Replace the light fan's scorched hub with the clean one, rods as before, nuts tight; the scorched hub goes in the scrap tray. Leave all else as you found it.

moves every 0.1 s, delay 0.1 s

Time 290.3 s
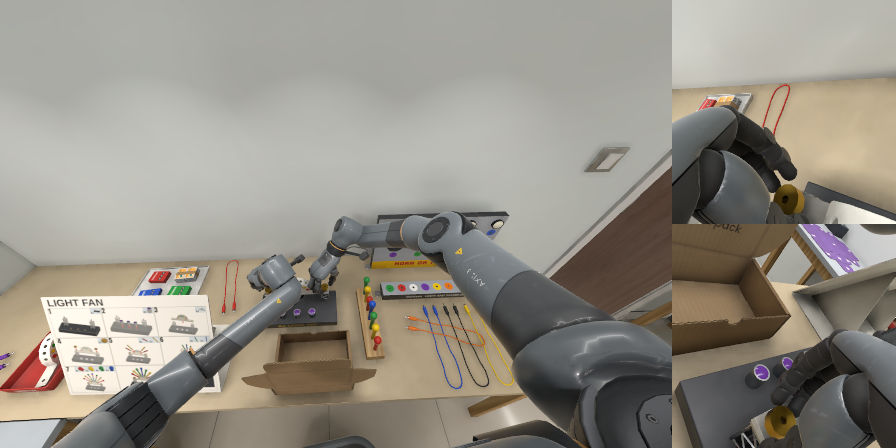C542 R491667361500600500420500440022t516527624i525565625m506567625r487540567e552574320 L443668358500600500582500442023t517474624i525435625m506434624r487460566e420615263

Rt500499500i500499500m500495500 Lt500492498i500502499m500501499r500499498
Rt501504499i500497499m500499499 Lt501485495i500504498m500503497r500500497
Rt501513497i499493498m500497498r500500498 Lt501482494i499507498m500507497r500500497
Rt502517495i499491497m500496497r500500497 Lt502481494i499508498m500508498r500500497
R500500500500509500500 L498500501500509500500r500500497
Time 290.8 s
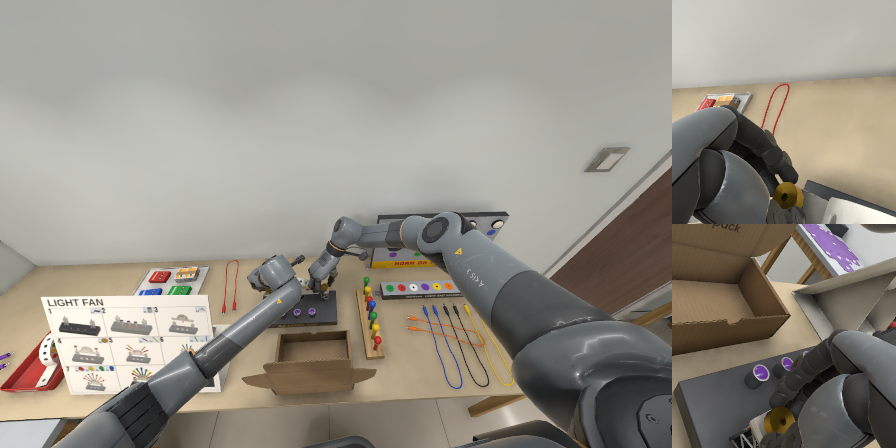C542 R490668361500600500420500440018t517529624i525563625m506564624r487540565e551574320 L443668358500600500582500442018t517470623i525436624m506436623r487460563e420615263

R499500500500532500500i499491497m500495498r500500497 L497500501500532500500r500500497e469492487
R498499500500551500500r500500497e549481500 L498500501500551500500m500506498r500500497
R498499499500559500500t502516496i499491498 L498501501501559499500
R498499500500559500500t503518495i499490497m500494498r500500497 L497501501501560499500r500499497e453469491
R498498500500556500500t504520494i499489497m500492498 L497501501500557499500
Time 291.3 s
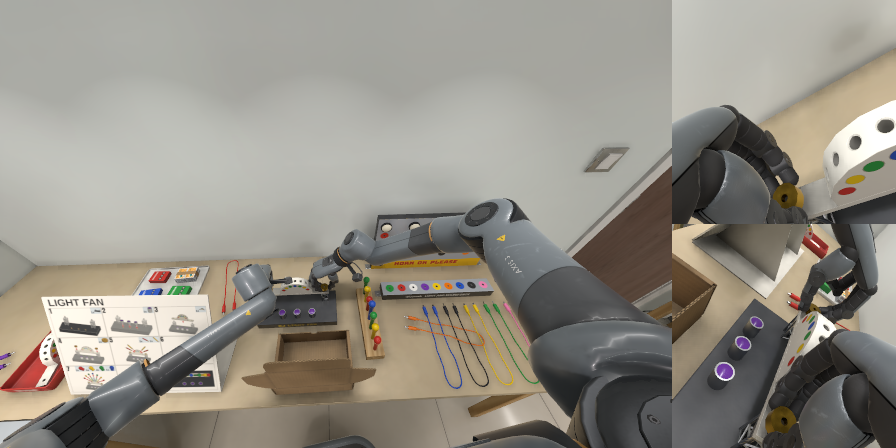C542 R490668361500600500403500523017t515529623i525563625m506564624r487540561e570564320 L443668358499600500509500400017t518471623i525437624m506437623r487459559e399605257

R498499500500553500500t505521493i499488496m500492497r500501497 L497501501500553499500
R498499500501545500500 L497501502500545498500m500505498r500499499
R499499500501537499500r500501498 L497501502500538499500
R499499500500533499500 L497500502500534500500
R499499500500532499500 L497501502500533500500
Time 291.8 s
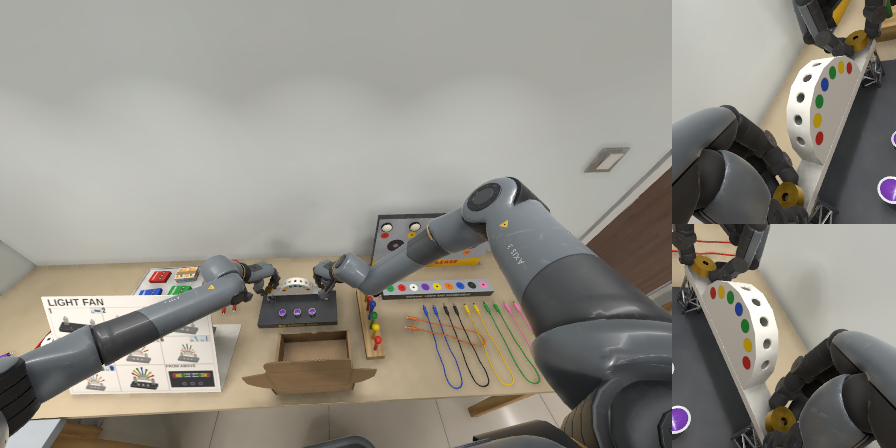C542 R490668361499600500450500587017t515530623i525563625m506564624r487541557e565557322 L443668357500600500434499425017t519470623i525436624m506438623r487458557e390585267

R499499500500532499500r500501499 L497501502500533499500
R499499500500533499500 L498500502500534499500t498482495r500499499
R499499501500534499500e479506501 L498500502500535499500e522514517
R498498501500542499500 L499501502500543500500
R498498501500550499500e468516499 L499501501500550500500
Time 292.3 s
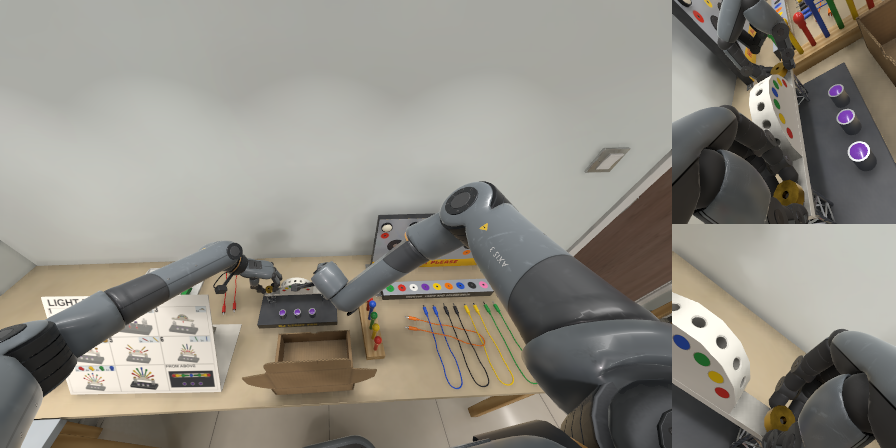C542 R490668361499600500515500599017t516530623i525564625m506564624r486542557e556562322 L442668358500600500402500482017t518469623i525435624m506436623r486457556e399586278

R499499500500536499500 L500500501499537499500t498485495i499510497
R499499500500514499500 L500500501499515499500
R499498500500503499500t503518494 L501500500500504500500
Rt503513496i499490497m500495498
Rt502512497i499491497 Lt500487496i499508498
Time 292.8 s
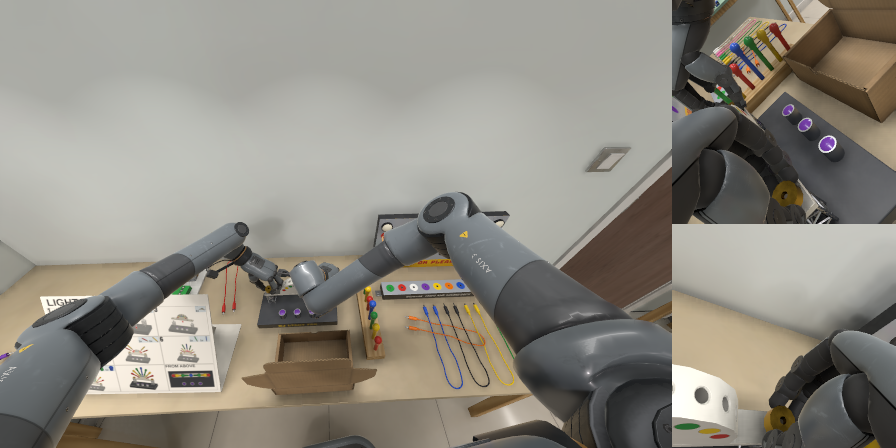C542 R490667361500600500546500589017t516530623i525564625m506564624r486542557e549565322 L442667357500600500401500516017t517469623i525435624m506436624r486457556e409586285

Rt501505499i500496499m500498499 Lt500494498i500503499m500503499
R500498500500499500500t499500500i500501500m500501500 L500500501500499500500t501500500i500499500m500499500
R500499500500498500500t500499500i500501500 L500501501500498500500t500501500i500498500
R500499500500496500500t500499500i500502500m500502500 L500501501501496500500t500501500i500498500m500498500
R500498500500479500500t500498500i500502500m500502500 L500500501501479501500t500502500i500498500m500498500
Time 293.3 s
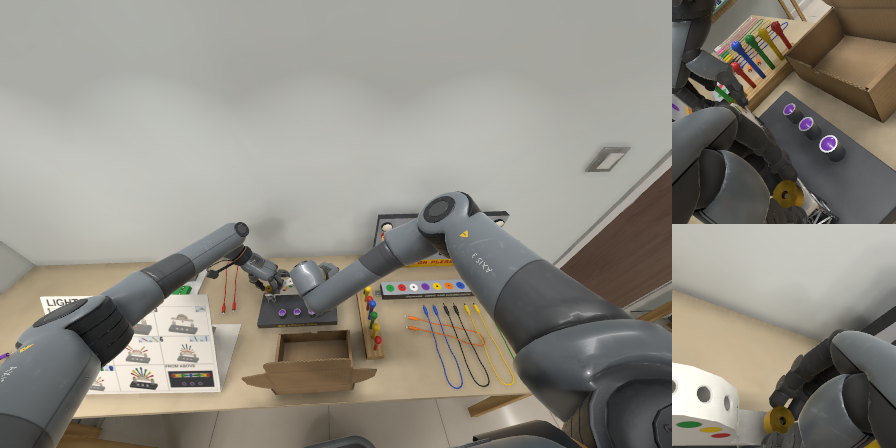C542 R490667361500600500543500590021t516528624i525566625m506566624r486542557e550564322 L442668358500600500401500513021t517471623i525433624m506434624r486457556e408586284

R500498500500459501500t500496500i500505500m500504500e525482502 L500498501500459501500t500505500i500496500m500495500r500500501
R501498498499454501500t500492500i501508500m500507500r500499505 L500497499500453500500t500508500i501493500m500493500r500501505
R501498497499459500500t501492499i501506499m500506500e522485500 L501497499501459500500i501493500
R501500498500462501500t501496500r500499505 L501499499501463500500i500497500m500497500r500501505
R501500500500464501500r500499505 L501500500500464500500i500501500m500499501r500501505e486505478
